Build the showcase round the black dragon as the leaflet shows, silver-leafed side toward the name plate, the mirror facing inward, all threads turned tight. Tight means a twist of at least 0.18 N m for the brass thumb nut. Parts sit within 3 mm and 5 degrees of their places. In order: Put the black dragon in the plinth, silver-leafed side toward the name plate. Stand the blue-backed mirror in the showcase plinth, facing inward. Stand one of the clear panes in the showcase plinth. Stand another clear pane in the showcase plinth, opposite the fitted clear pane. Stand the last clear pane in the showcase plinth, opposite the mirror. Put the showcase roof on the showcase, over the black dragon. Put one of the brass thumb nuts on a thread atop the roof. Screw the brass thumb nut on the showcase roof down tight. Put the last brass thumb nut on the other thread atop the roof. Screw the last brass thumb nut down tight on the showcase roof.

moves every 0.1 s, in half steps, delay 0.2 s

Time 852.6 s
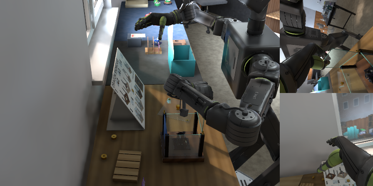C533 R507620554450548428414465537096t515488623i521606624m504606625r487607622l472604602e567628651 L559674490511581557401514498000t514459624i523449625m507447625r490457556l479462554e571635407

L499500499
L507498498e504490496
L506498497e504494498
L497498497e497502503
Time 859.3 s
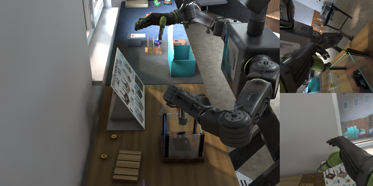C533 R507620554450548428414465537096t515488623i521606624m504606625r487607622l472604602e567628651 L559690491511587548401514497016t515469624i523437626m507438625r490460566l479461559e566639409

L500490511499498499500t500512500i500488500m500488500
L497472527496494499500t500514500i500487500m500487500
L493456548492488500500t500511500
L491444565489482498500
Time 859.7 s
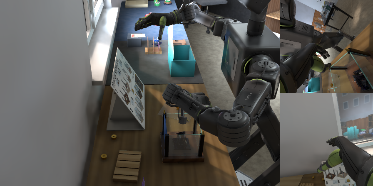C533 R507620554450548428414465537096t515488623i521606624m504606625r487607622l472604602e567628651 L558687494511588547401515494034t515478624i523428626m507428625r490460566l479461560e564638411

L490456578487478496500e445474547
L489482588484474496500e441478557
L487514590483472498500e441492563
L487540587483470498500e445504567
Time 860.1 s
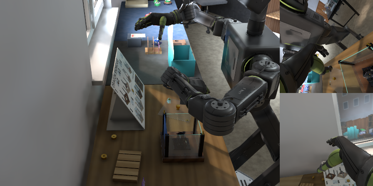C533 R507620554450548428414465537096t515488623i521606624m504606625r487607622l472604602e567628651 L555679508507591540403516480042t515482624i523424626m507425625r490460566l479461560e556634417

L487554584484470496500e450508568
L488558582484470496500e453508574
L490558581483470498500
L488560582484470499500
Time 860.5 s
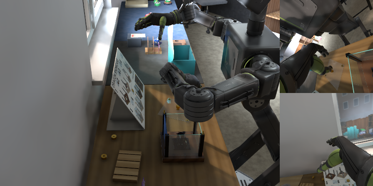C533 R507620554450548428414465537096t515488623i521606624m504606625r487607622l472604602e567628651 L552688526502596529411515457043t515482624i523424626m507425625r490460566l479461560e544634432

L488560582486472498500
L488560582484472496500e470508596
L486560583483470498500
L486560583484470499500
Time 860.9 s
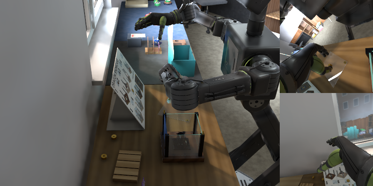C533 R507620554450548428414465537096t515488623i521606624m504606625r487607622l472604602e567629650 L549701545500599517423511438043t515482624i523424626m507425625r490460566l479461560e535636450

L488562580484472499500
L491564574484474499500e499522595
L498562558490480499500
L507556534497490500500e507542542
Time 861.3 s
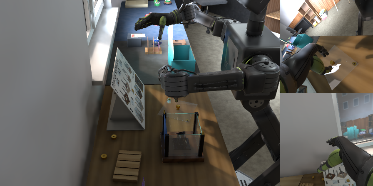C533 R507620554450548428414465537096t515488623i521606624m504606625r487607622l472604602e567628650 L545716564501600502440502420043t515482624i523424626m507425625r490460566l479461560e531640477

L510540512499496501500e506538517
L507516501
L503502497501500501500
hold
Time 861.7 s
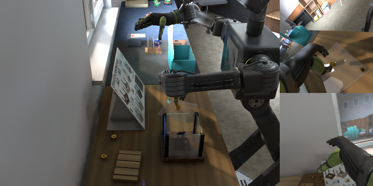C533 R507620554450548428414465537096t515488623i521606624m504606625r487607622l472604602e567628650 L546725569501600500444500417043t515482624i523424626m507425625r490460566l479461560e533646483

hold
hold
hold
hold
L501498496
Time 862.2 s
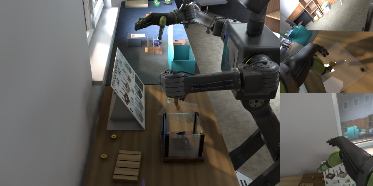C533 R507620554450548428414465537096t515488623i521606624m504606625r487607622l472604602e567628650 L546725569500600500444501417043t515482624i523424626m507425625r490460566l479461560e533646483

hold
hold
hold
L498508490500498500500
L492518482499496501500
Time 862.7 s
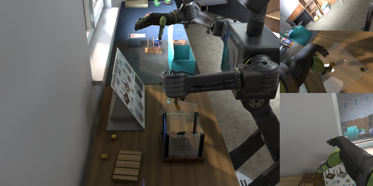C533 R507620554450548428414465537096t515488623i521606624m504606625r487607622l472604602e567628650 L546725569500600500444501417043t515482624i523424626m507425625r490460566l479461560e533646483

L494526486
L498528496
L501518499
hold
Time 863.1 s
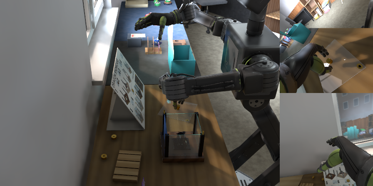C533 R507620554450548428414465537096t515488623i521606624m504606625r487607622l472604602e567628650 L545730566500600500445500416043t515482624i523424626m507425625r490460566l479461560e533648481

hold
hold
Lt500494500i500505500m500505500
hold
Lt500495500i500506500m500505500
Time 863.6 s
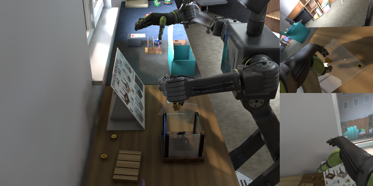C533 R507620554450548428414465537096t515488623i521606624m504606625r487607622l472604602e567628650 L545732566500600500445500416042t515482624i523425626m507425625r490460566l479461560e533650481

Lt500496500i500506500m500505500
Lt500496500i500506500m500505500
Li500506500m500506500
Lt500496500i500506500m500506500
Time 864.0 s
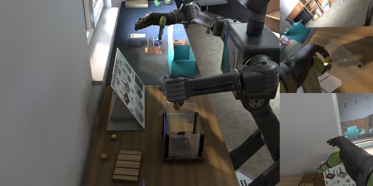C533 R507620554450548428414465537096t515488623i521606624m504606625r487607622l472604602e567628650 L545732566500600500445500416028t515475624i523433626m507432626r490460566l479461560e533650481

Lt500496500i500506500m500506500
Lt500496500i500502500m500506500
Lt500496500m500500499
Lt501491498i499506498m499505498r500500499l500500499
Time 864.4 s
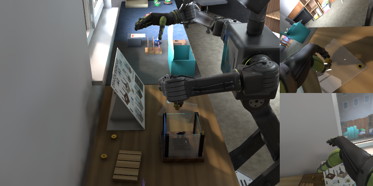C533 R507620554450548428414465537096t515488623i521606624m504606625r487607622l472604602e567628650 L545732566500600500445500416017t515471624i523439626m507439626r490460566l479461560e533650481

Lt502481493i499511496m499509495r500500497l501500497
Lt502477491i498514495m499513494
Lt502477491r500500497l501499497
Lt502476491i497514495m499512495r500500497l501499497
Lr500500497
Lt502475491m500512495r500500497l500500498
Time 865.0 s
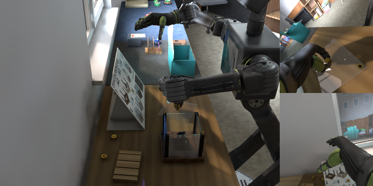C533 R507620554450548428414465537096t515488623i521606624m504606625r487607622l472604602e567628650 L545732566500600500445500416013t515469624i524441625m506440625r490460563l479461557e533650481

Lt503474490i498514495r500500497l500500498
Lm500512494l500500498
Lt503473489i498515494m499513494r500499498l500499498
hold
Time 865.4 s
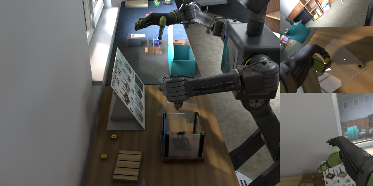C533 R507620554450548428414465537096t515488623i521606624m504606625r487607622l472604602e567628650 L545732566500600500445500416013t515469624i524441625m506441625r490460560l479460553e533650481

hold
Lr500499499l500499499
hold
hold
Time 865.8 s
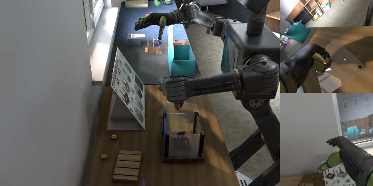C533 R507620554450548428414465537096t515488623i521606624m504606625r487607622l472604602e567628650 L545732566500600500445500416012t515469624i525442625m506441625r490459558l478459552e533650481

Lr499499499
hold
hold
Lr500499499l501502502
hold
Ll501502502
Ll502502502
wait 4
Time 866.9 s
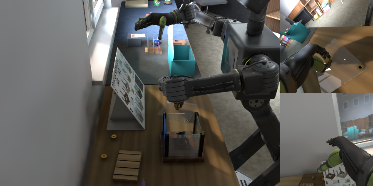C533 R507620554450548428414465537096t515488623i521606624m504606625r487607622l472604602e567628650 L545732566500600500445500416012t515469624i525442625m506441625r490457556l480462554e533650481

hold
L504486498
L503472497
L497442492
L494414483500498500500e491440472
L491404469499496499500e492430465
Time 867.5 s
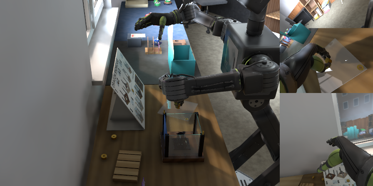C533 R507620554450548428414465537096t515488623i521606624m504606625r487607622l472604602e567628650 L545728566500600500445500416012t515468624i525442625m506441625r490457556l480462554e533649481

L486404457499492499500e496432452
L484406452499492499500e501440449
L483406451499492499500e507444443
L484412447496490499500e511448442
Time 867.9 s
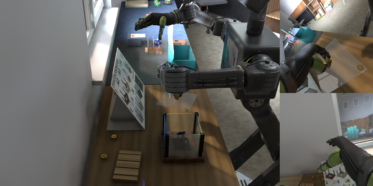C533 R507620554450548428414465537096t515488623i521606624m504606625r487607622l472604602e567628650 L542708559500600499449500414012t515468624i525442625m506441625r490457556l480462554e531635472

L485416440496490499500e516448436
L489424430499488499500e523454426
L493438420499486499500e530466418
L497450410499484501500e540470408
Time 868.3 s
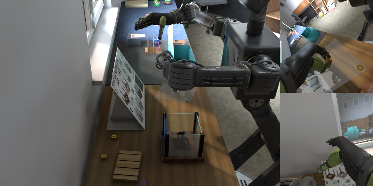C533 R507620554450548428414465537096t515488623i521606624m504606625r487607622l472604602e567628651 L538689547501600498455499411012t515468624i525442625m506441625r490457556l480462554e534622459

L503462404499484501500e548478405
L507476399499484501500e555488406
L508486398500482500500e565498405
L511490398500482500500e573506404
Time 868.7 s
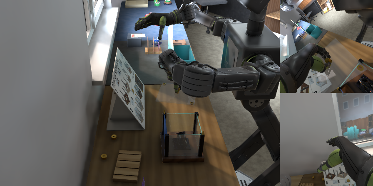C533 R507620554450548428414465537096t515488623i521606624m504606625r487607622l472604602e567628651 L538679524501600498468498405012t515468624i525442625m506441625r490457556l480462554e546615433

L511494398500482503500e581514411
L507502402500484503500e581520422
L507514411500488500500e574526438
L504526432
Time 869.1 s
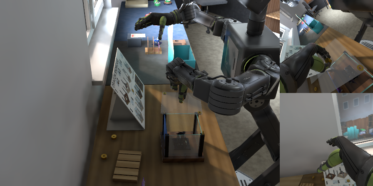C533 R507620554450548428414465537096t515488623i521606624m504606625r487607622l472604602e567628651 L540678505500600499480499402012t515468624i525442625m506441625r490457556l480462554e559617417

L499530458499498501500
L498520482
hold
L501496501499500499500
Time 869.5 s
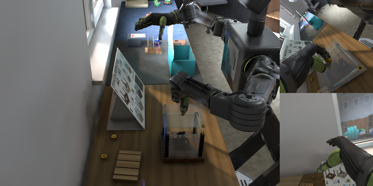C533 R507620554450548428414465537096t515488623i521606624m504606625r487607622l472604602e567628651 L540684491499600499484499401012t515468624i525442625m506441625r490457556l480462554e572622407

hold
hold
hold
hold
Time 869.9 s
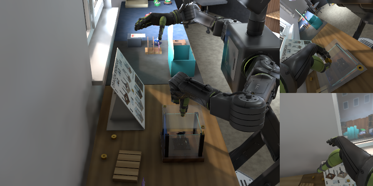C533 R507620554450548428414465537096t515488623i521606624m504606625r487607622l472604602e567628651 L540684491500600498484498401012t515468624i525442625m506441625r490457556l480462554e572623407

L503498503
L502496504
hold
hold
hold
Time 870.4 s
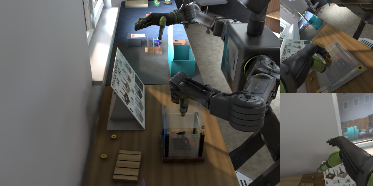C533 R507620554450548428414465537096t515488623i521606624m504606625r487607622l472604602e567628651 L540684492500600498484498401012t515468624i525442625m506441625r490457556l480462554e572623407

L503514503503494497500
L504526504504490496500
L503520503
L501504501501498499500
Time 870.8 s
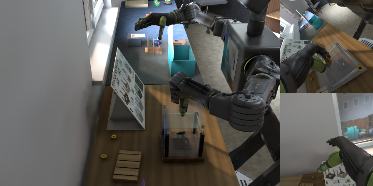C533 R507620554450548428414465537096t515488623i521606624m504606625r487607622l472604602e567628651 L540687492502600499487500401012t515468624i525442625m506441625r490457556l480462554e571624407

hold
L503496500
hold
L503500500
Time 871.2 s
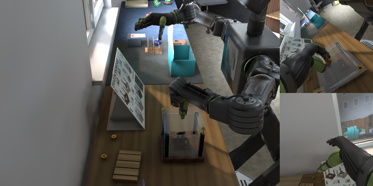C533 R507620554450548428414465537096t515488623i521606624m504606625r487607622l472604602e567628651 L540689492503600500489501401012t515468624i525442625m506441625r490457556l480462554e571625407

L503502500
L503504500
L501506501
L501506501
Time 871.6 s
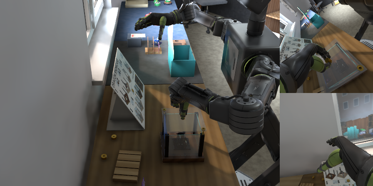C533 R507620554450548428414465537096t515488623i521606624m504606625r487607622l472604602e567628651 L541690492503600500489501401012t515468624i525442625m506441625r490457556l480462554e571625407

L501506501
L503508500
L503508500
L503506500
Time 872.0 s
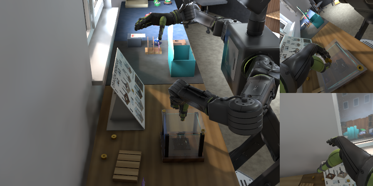C533 R507620554450548428414465537096t515488623i521606624m504606625r487607622l472604602e567628651 L540692492503600500489501401012t515468624i525442625m506441625r490457556l480462554e571626407

L501504501
L501502501
hold
hold
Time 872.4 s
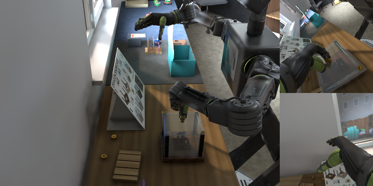C533 R507620554450548428414465537096t515488623i521606624m504606625r487607622l472604602e567628651 L540694492503600500489501401012t515468624i525442625m506441625r490457556l480462554e571627407

hold
L503498500t501486495i498507497m500507497l500500501
Lt501500500i500501500m500501500l500500501
Lt500502500i500498500m500498500l501500500
Lt500503500i500496500m500496500l501500500
Lt500509500i500488500m500489500r500501502l500500501
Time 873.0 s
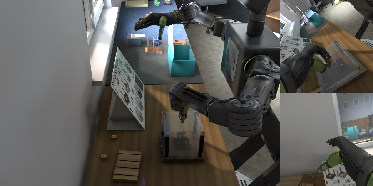C533 R507620554450548428414465537096t515488623i521606624m504606625r487607622l472604602e567628651 L541694492503600500489501401014t515470624i525441625m506440626r490457556l479462554e571627407

Lt500512500i499486500m500487500r500503503l500500502
Lt500507500i499490500m500491500r500502506l500499504
Lt500502500i499496500r500501504
Ll500500502
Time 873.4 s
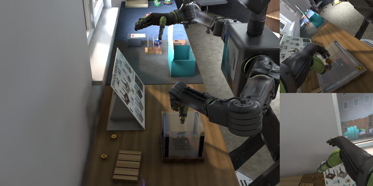C533 R507620554450548428414465537096t515488623i521606624m504606625r487607622l472604602e567628651 L541694492503600500489501401033t515479624i525430625m506430626r490459558l479462555e571627407

Lr500500502l500500501
L501490501r500500502l500500501
L503472500r500500502
L503456500r500500502l500499501e507478498
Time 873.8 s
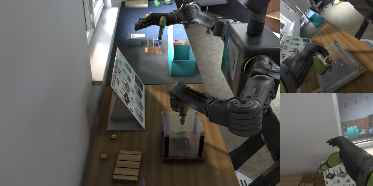C533 R507620554450548428414465537096t515488623i521606624m504606625r487607622l472604602e567628651 L541694492503600500489501401039t515481624i524426625m506426626r490460563l478462558e571627407

L503444500r500500502
L503452500r500500502
L503478500
hold
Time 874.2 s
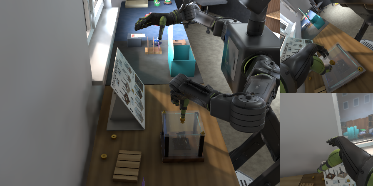C533 R507620554450548428414465537096t515488623i521606624m504606625r487607622l472604602e567628651 L540684492502600501489501401039t515481624i524426625m506426626r490460565l478461559e572623407

L500498500
hold
Li499498500m500501499
Lt500507502i498490502m499510495
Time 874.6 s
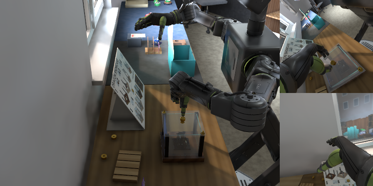C533 R507620554450548428414465537096t515488623i521606624m504606625r487607622l472604602e567628651 L540682492503600501489501401039t515481624i524426625m506426626r490460566l478461560e572623407

Lt500518501i496479501m499522479
Lt500526499i493475498m499527461
Lt500524497i494479496m500518458
Li498488497m500505476
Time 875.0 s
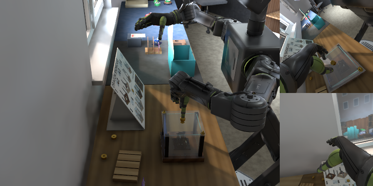C533 R507620554450548428414465537096t515488623i521606624m504606625r487607622l472604602e567628651 L540682492503600501489501401050t515493626i521410627m506445610r490460566l478461560e572623407

Li498496499m501502492
Lm501500496
hold
hold
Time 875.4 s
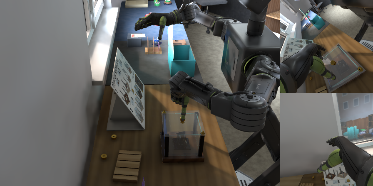C533 R507620554450548428414465537096t515488623i521606624m504606625r487607622l472604602e567628651 L540682492503600501489501401072t515512623i516394624m506457578r490460566l478461560e572623407

L475498506499492501500t500492502i499508502
L444496516499482501500t500483502i499517502
L419496522500474503500i500516501
L403500527500468503500t500490500i500510500e452486537
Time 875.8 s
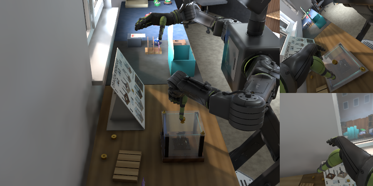C533 R508620554450548428414465537096t515488623i521606624m504606625r487607622l472604602e567628651 L536682493502600500493500400065t515508624i515400625m506456575r490460566l478461560e571622407

L399510529500466500500t500492499i500510499e448488541
L400524527499464501500t500490500i500511500e446496546
L406542527500462503500t500490500i500505500e448498550
L412554524500462503500t500497500i500505500e451506550
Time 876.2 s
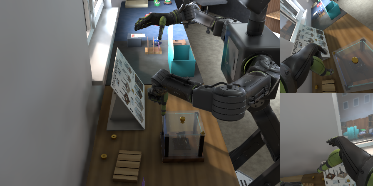C533 R507620554450548428414465537096t515488623i521606624m504606625r487607622l472604602e567628651 L515684499502600500517500401040t515492625i515418625m506456574r490460566l478461560e561620415

L417564521499464501500t500498500e451514552
L420568521499464501500t500498500
L420570521500462503500t500496500
L419570520500462503500i501504500
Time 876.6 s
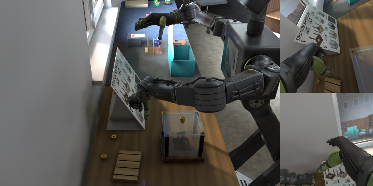C533 R507620554450548428414465537096t515488623i521606624m504606625r487607622l472604602e567628651 L495697503502600500543499410031t515486625i515424625m506456574r490460566l478461560e550621426

L419570520500464503500t501491499i501510499m500500497r500500498l501500498e456528574
L419568522497464503500t500499500i500499500m500501500r500500501l501500500e459538579
L419568522497464503500m500500501r500500501e463556578
L424570519500466503500r500500501e471562580
